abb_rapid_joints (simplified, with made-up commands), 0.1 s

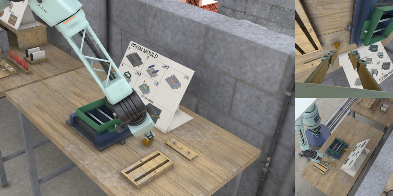R joints 53 49 99 67 47 -86, 723 -543 94, 62 31 -72, 18 84 51, 56. Torso joints 138. Base. Camera -119 -1275 912, 64 56 -52, 68 -73 5
MoveAbsJ [53.2,48.7,98.8,67.0,47.4,-86.3], v10, fine, tool0;
g_MoveTo 56.3;
Set_torso [138.0];
Set_base [0.0,0.0,0.0];

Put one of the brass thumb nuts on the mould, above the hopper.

MoveAbsJ [53.8,48.3,103.1,77.8,45.8,-106.5], v500, fine, tool0;
Set_base [0.0,0.1,0.0];
